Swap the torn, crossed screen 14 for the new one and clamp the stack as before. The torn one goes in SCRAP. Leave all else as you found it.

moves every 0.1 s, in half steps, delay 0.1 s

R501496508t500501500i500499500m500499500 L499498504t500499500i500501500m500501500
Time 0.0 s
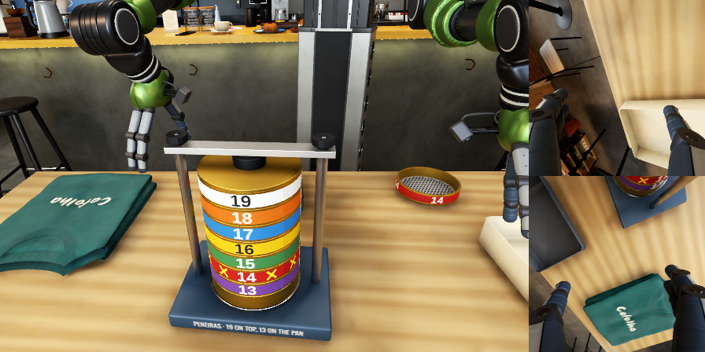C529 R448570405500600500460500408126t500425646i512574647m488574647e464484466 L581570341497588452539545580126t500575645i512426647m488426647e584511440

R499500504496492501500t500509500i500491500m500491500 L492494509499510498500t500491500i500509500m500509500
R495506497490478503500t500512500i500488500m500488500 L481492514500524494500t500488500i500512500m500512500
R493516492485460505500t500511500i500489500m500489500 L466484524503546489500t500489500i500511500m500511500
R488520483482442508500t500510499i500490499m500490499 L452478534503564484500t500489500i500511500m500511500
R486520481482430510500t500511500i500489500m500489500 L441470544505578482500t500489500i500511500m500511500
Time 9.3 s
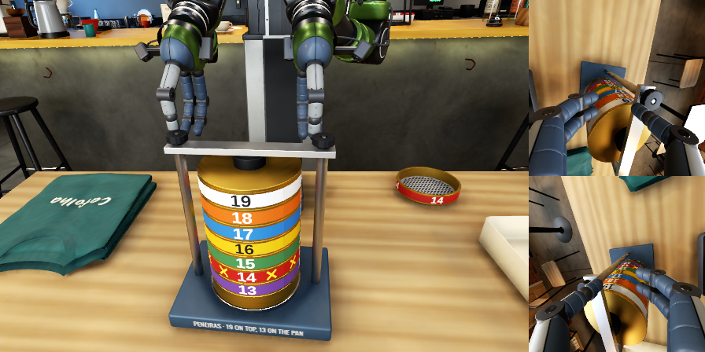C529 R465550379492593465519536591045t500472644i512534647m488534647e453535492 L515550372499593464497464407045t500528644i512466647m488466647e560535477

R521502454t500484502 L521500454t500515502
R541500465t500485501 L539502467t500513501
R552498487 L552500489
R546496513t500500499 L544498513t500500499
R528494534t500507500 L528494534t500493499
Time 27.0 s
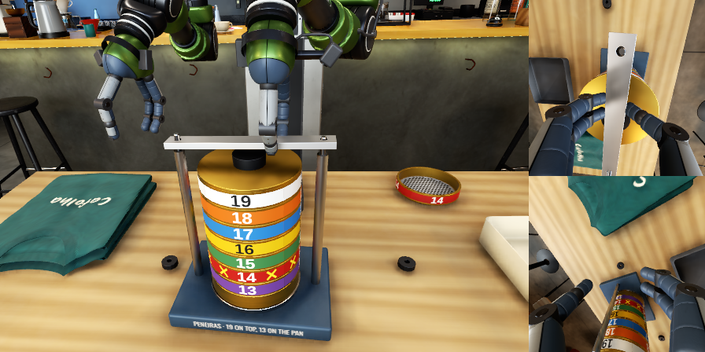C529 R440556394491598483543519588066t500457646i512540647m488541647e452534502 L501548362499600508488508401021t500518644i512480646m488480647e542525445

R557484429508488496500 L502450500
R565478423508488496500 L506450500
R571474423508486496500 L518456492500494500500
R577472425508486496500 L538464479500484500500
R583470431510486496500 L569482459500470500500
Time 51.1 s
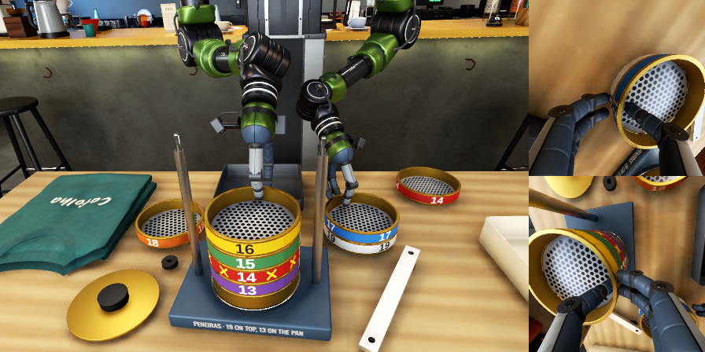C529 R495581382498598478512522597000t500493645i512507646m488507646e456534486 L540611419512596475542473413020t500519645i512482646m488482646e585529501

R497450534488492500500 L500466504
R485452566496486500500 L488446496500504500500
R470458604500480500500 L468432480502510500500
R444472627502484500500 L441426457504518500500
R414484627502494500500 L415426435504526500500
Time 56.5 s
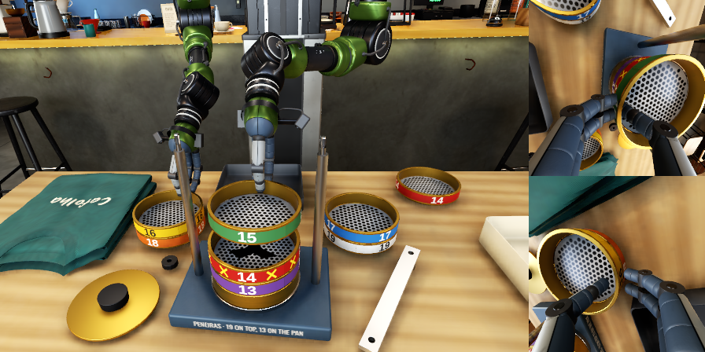C529 R449605427492596474528527592021t500480646i512518647m488518647e445524537 L496580389497596472491472404000t500508644i512494646m488493645e562535481

R571444427502490498500 L614496604504458500500
R585452413504490498500 L635516584504450500500
R593456407504490498500 L641536572504448500500i500526485
R597460405504490498500 L639552566504450500500
R599460404504488500500 L627558560504454500500
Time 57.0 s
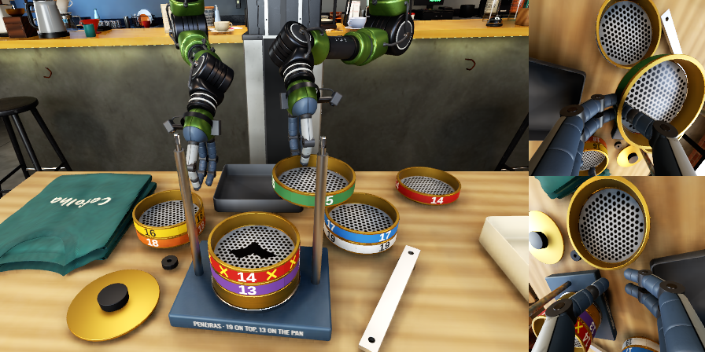C529 R464593411495597475522525594021t500480646i512518647m488518647e442530522 L520581411504597476521476405000t500508644i512494646m488493645e580532496

R599460406504490500500 L593560545502466498500
R599460410504490500500 L554558527502480498500
R593464417504492498500 L522540514
R583474427504492500500
R561498447502494500500
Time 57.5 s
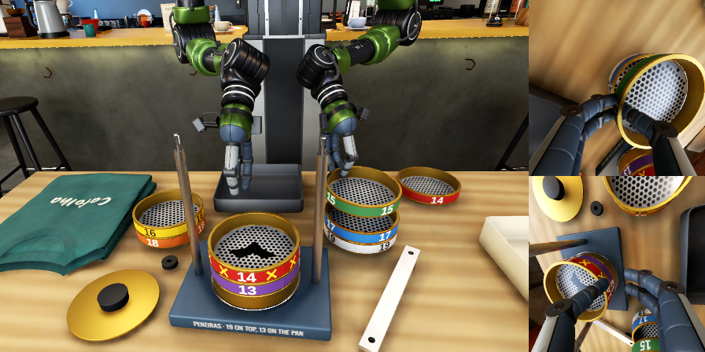C529 R486585390497598478514522597021t500480646i512518647m488518647e451535496 L539594420509598481542479412000t500508644i512494646m488493645e587528505

R540520469
R518522488500498498500
R506512498
hold
hold
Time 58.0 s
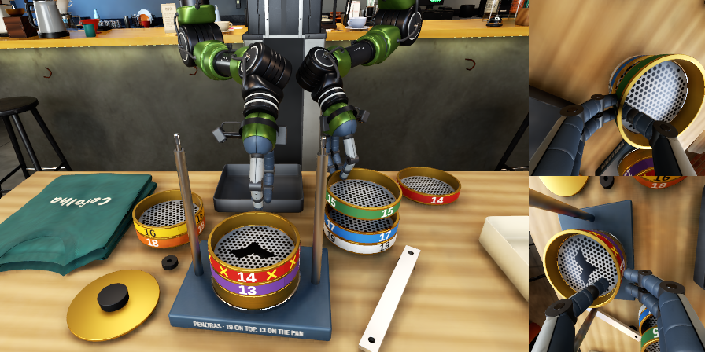C529 R495587382497598480511521597021t500480646i512518647m488518647e456534486 L539595420509598481542479412000t500508644i512494646m488493645e587528505

hold
hold
L500498502496500498500
R498506502 L500506502498500500500
R498522502 L502522502504498500500
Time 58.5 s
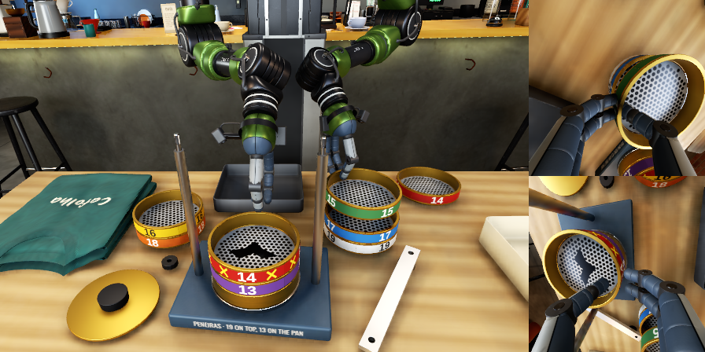C529 R495587382498598479511521597021t500480646i512518647m488518647e456534486 L539595420510598480542478412000t500508644i512494645m488493645e587528505

R498532502498500498500t500505500i500494500m500494500 L502530498506498500500
R500536500 L502526496
R498532502t500505500i500494500m500494500 L502520496498500498500
R500524502t500505500i500494500m500494500 L502514496492500496500
R500516502t500505500i500494500m500494500 L502512498488500494500
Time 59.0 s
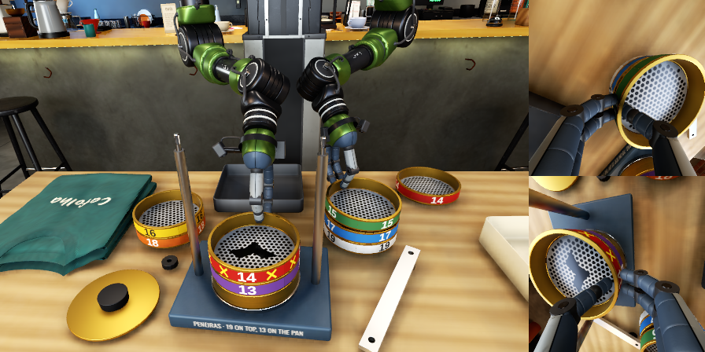C529 R495594382499598479512521597010t500486646i512513647m488512647e456534486 L540601419510598483543481412000t500508644i512494646m488493645e585529504

Rt500505500i500494500m500494500 L500510502488500494500
R500504502t500505500i500494500m500494500 L498512504t500483491i500514493m500513494
Rt500501499i500498499m500498499 L498510506494500498500t500501500i500501500m500501500
R498500502t500513493i500489494m500489494 L498506504496500498500t500501500i500499500m500499500
Rt500526484i500480488m500480488 L498502504t500502500i500497500m500497500
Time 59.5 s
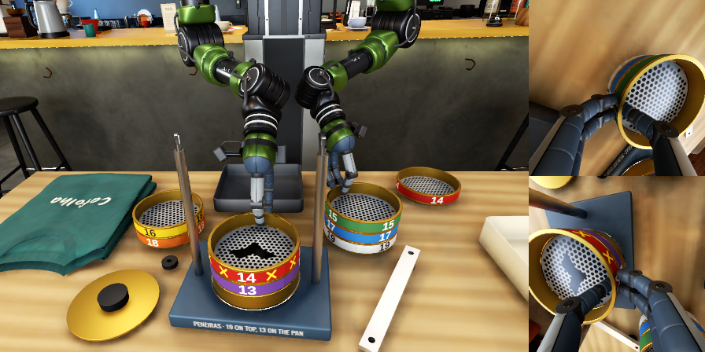C529 R495595382499598479512521597001t500489646i512507647m488507647e456534486 L540604419512597477542474413000t500510645i512493646m488493646e586529503

Rt500533477i500474484m500474484 Lt500502499i500496500m500496500
Rm500475485 Lt500507499i500490500m500491500
Lt500509500i500491501m500492501
Rt500531479i500475486 Lt500506501m500493501
hold
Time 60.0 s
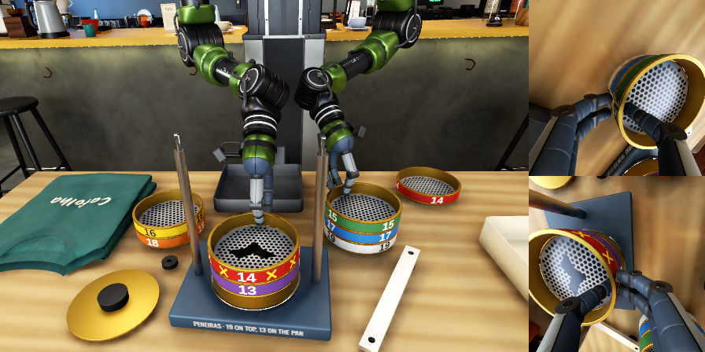C529 R495596382499598479512521597000t500491644i512506646m488505646e456534486 L540604419513596476542473413017t500518645i512484646m488485646e586529502

Li500498500
L498500504
R500494502
hold
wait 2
R498482504490500502500
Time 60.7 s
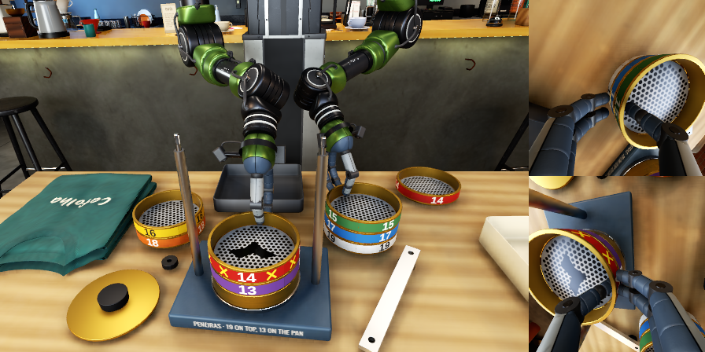C529 R495596382499598479512521597000t500491644i512506646m488505646e456534486 L539604419513596476542473413020t500519645i512482646m488482647e586529502

R498468508482500502500
R496454524484494502500
R495448548490486500500
R487452588496476500500
R484466626498466500500
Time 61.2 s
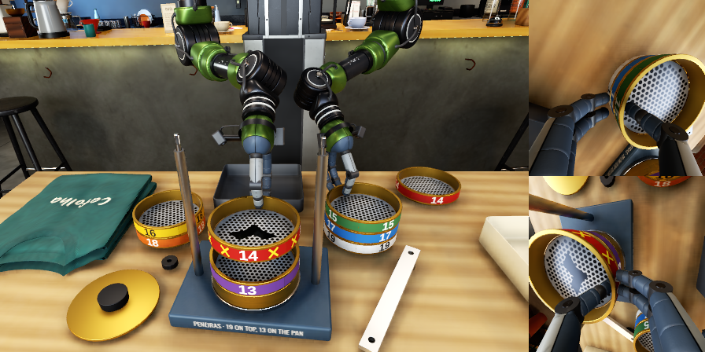C529 R494588387499596472507528596000t500491644i512506646m488505646e453535492 L539604419513596476542473413021t500519645i512482646m488482647e586529502

R486486654498464500500
R491502664498466500500 L500494502
R493516664498466500500 L500474502
R492528662498464500500 L506452504500496500500
R488536662498460500500 L532438522504476504500
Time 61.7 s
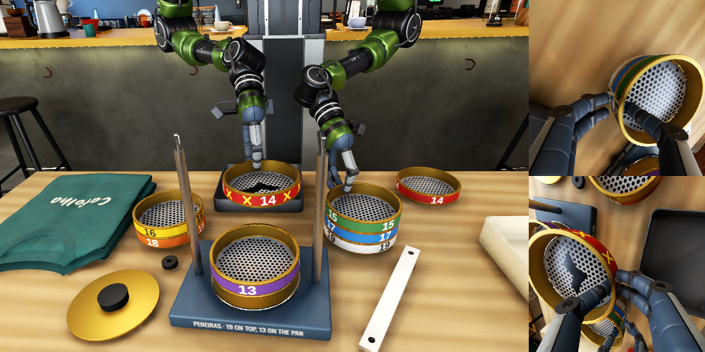C529 R492587421506596471481529594000t500491644i512506646m488505646e433530517 L539601420513596476542473413021t500519645i512482646m488482647e587529502

R482540660498454500500 L567442543506452506500
R476540654498448498500 L601470556506428506500
R472540644498444498500 L619500560506412504500
R476546608500454498500 L627524562504404504500
R483550566500470500500 L623536564502400502500
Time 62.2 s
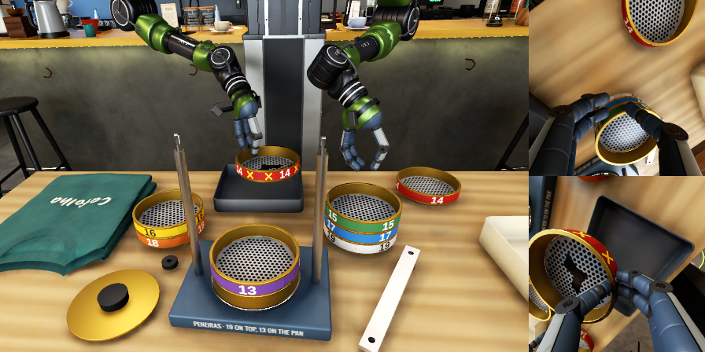C529 R488595455516595474448531580000t500491644i512506646m488506646e404515524 L558594430517598487578479440021t500519645i512482646m488482647e589526511

R492540530502486500500 L615542568500402500500
L605544566500408498500
L575552553500432498500
L545558533500458498500
R500498500498500498500 L520544516
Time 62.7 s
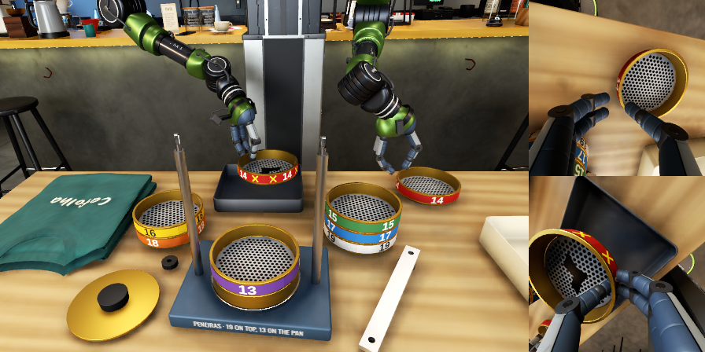C529 R486602461518596477441529575000t500491644i512506646m488505646e397512520 L580604443520598500598480500021t500519645i512482646m488482647e574524522

L508524506500492498500
hold
hold
hold
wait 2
R502498496 L502500498
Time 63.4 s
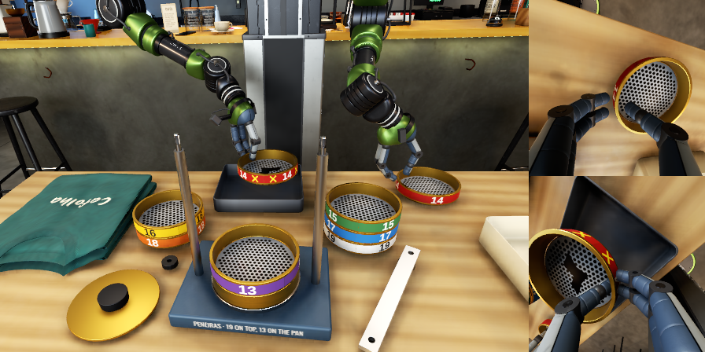C529 R486602461519595477441530575000t500491644i512506646m488505646e397512519 L581608445521598501598479506021t500519645i512482646m488482647e572525520

hold
R502498496 L502500498
hold
hold
R502518496506500506500 L504500498
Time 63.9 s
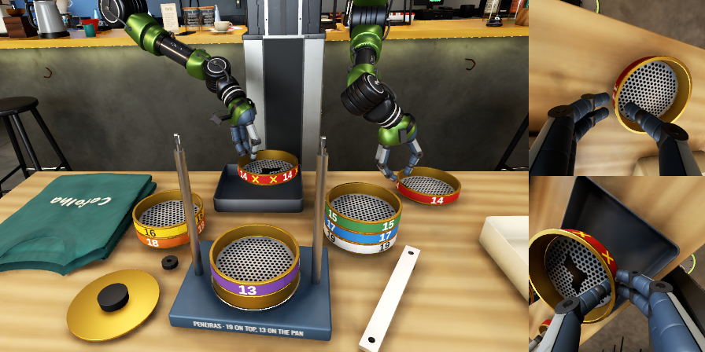C529 R486602460519595477441530575000t500491644i512506646m488505646e398513520 L582608444521598501598479506021t500519645i512482646m488482647e572525520

R504534494516500512500 L508502496498502500500
R506544494520500514500 L508514496
R508540494520498514500 L506526498t500496500i500504500m500504500
R506538496518498514500 L502534500t500495500m500505500
R506534494516498514500 L500536500t500495500i500504500m500505500
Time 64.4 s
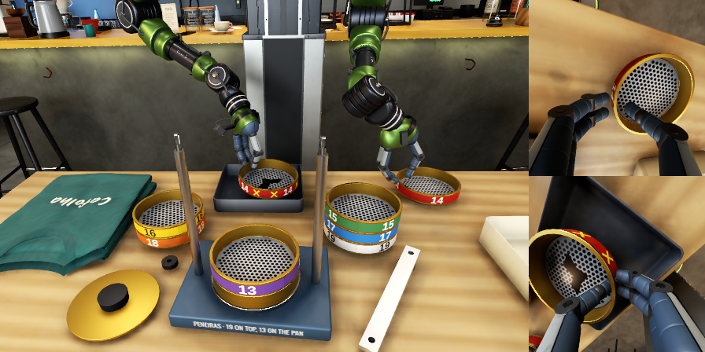C529 R487609460511599487439517578000t500491644i512506646m488505646e408517525 L583610444521598500598479505019t500519645i512482646m488483647e570526520

R504528496514500512500 L500530500t500495500i500505500m500505500
R502524496512500510500t500525485i500481490m500481490 L500522500t500495500m500505500
R500518500t500509496i500493497m500493497 L500512500t500495500i500505500m500505500
R502512500t500499500i500501500m500501500 L500506500t500495500i500505500m500505500
Rt500497500i500502500m500502500 Lt500500499i500505500m500505500
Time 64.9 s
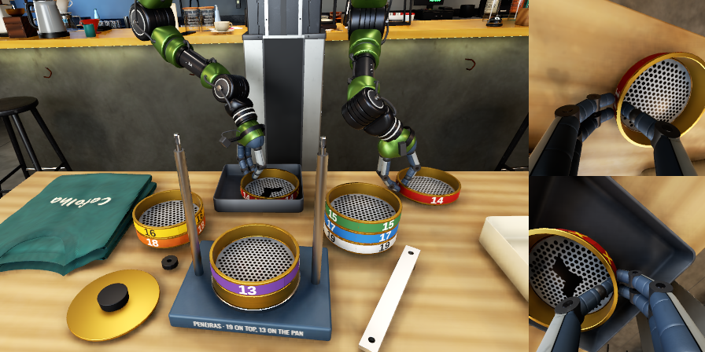C529 R487616459502600498438503578000t500492644i512506646m488506646e416522524 L583617444521598500598479506005t500511646i512489646m488490647e570527518

R500502500t500496500i500503499m500503499 Lt500499500i500501500m500501500
Rt500496500i500504500m500504500 Lt500486493i500509496m500510495
Rt500495500i500506500m500506500 Lt500473484i500518490m500519489
Rt500497501 Lt500465476i500525485m500526484
Rm500504501
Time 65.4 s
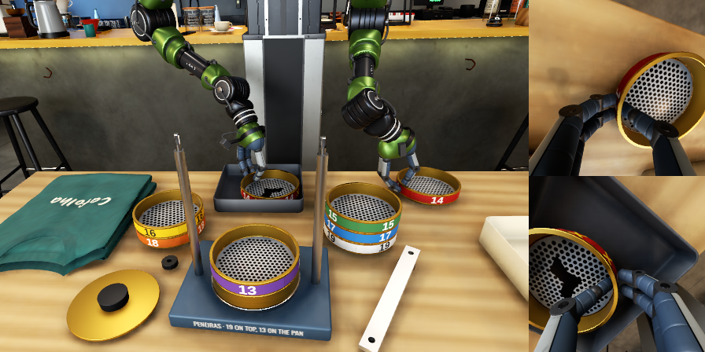C529 R487617459502600498438503578008t500486644i512511646m488511646e417522523 L583617444521598500598479505000t500509645i512492646m488493646e570527517

Ri500502501 Lt500468478
hold
hold
R498500502
hold
L500496500
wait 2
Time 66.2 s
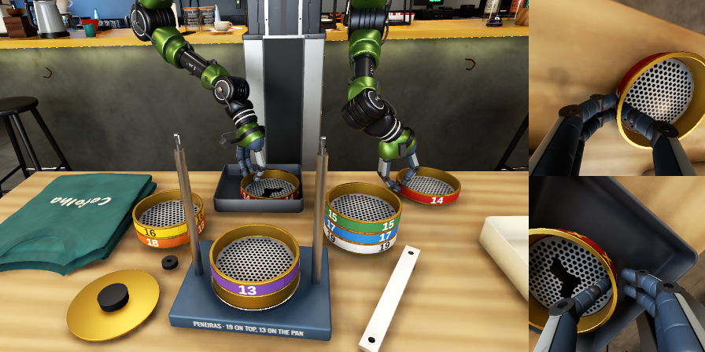C529 R487617459502600498438503578013t500484645i512515647m488515647e416522523 L583617444520598500598480505000t500509644i512493645m488493646e570527518

hold
R500478500 L498484500500500490500
R498456498500502500500t500496500i500504500m500504500 L494468498502500484500
R482440484498514500500 L482444486502510486500
R461438465496532498500 L468426472500522492500
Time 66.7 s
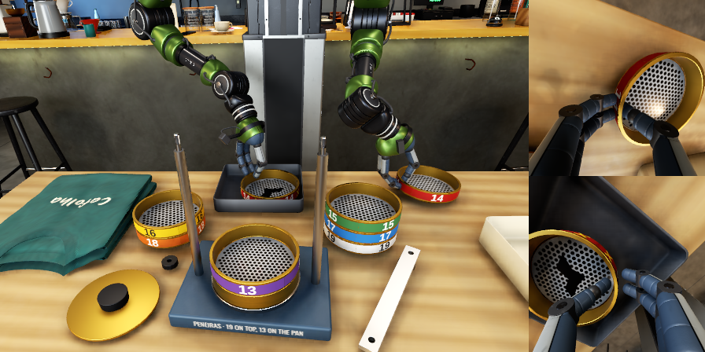C529 R487612459502600498439503579017t500483645i512516647m488516647e415521524 L582614443526597500597474505000t500509645i512493645m488493646e572527517

R431442437490556498500i500501500 L447406455500538498500
R405450417486574498500 L427396443500552500500
R387458404484584498500 L409398435500562500500
R376466400482588498500 L397408436500566500500
R372472402482584498500 L385428434502570502500
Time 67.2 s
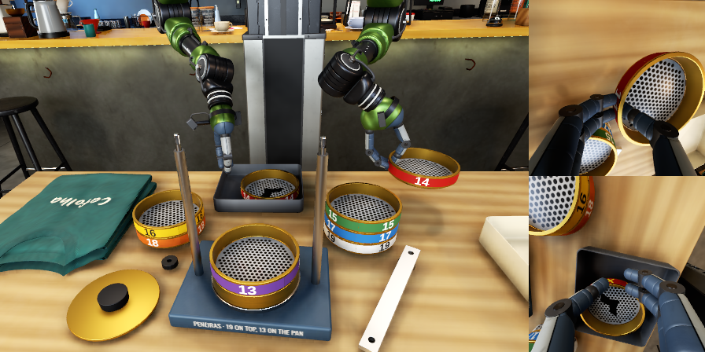C529 R469600443502599489483511598021t500480645i512518647m488518647e427519539 L567593432525596491592473471000t500509645i512493645m488493646e582526514

R379482412482576500500 L375448432502574502500
R407506437486556500500 L365468434502576500500
R441530461490534502500 L359480438500576500500
R472532482 L355488442500576502500
R488518494498506502500 L353492446500576502500
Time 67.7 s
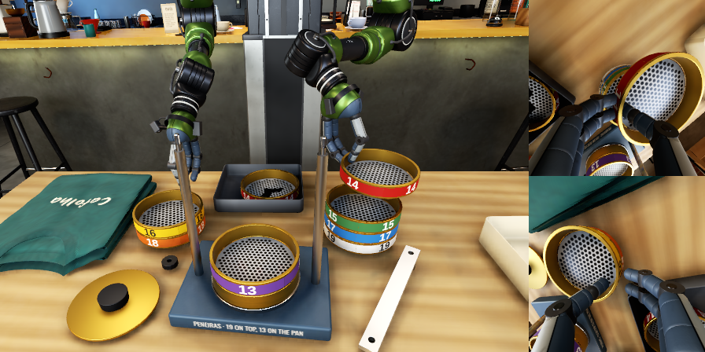C529 R449601428495598480527521594021t500480645i512518647m488518647e448523538 L538584417516597481562475425000t500509645i512493645m488493646e583530500

L353492446502574502500
L357492444502572502500
L365492432502568502500
L377494416500564502500
L404496393500554502500
